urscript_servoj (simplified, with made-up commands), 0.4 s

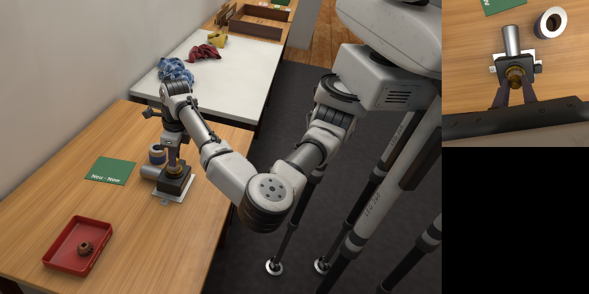R joints -52 88 82 120 -92 -98 -51, 658 -56 115, 1 -1 -100, -29 -96 0, 25. Torso joints 617. Base. Camera 661 617 718, -16 -76 -63, -99 12 10
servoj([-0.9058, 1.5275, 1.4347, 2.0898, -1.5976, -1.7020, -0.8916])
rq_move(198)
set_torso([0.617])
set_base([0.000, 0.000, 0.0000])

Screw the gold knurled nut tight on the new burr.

servoj([-0.9085, 1.5044, 1.4502, 2.0963, -1.5657, -1.7029, -0.0296])
rq_move(254)
set_torso([0.627])
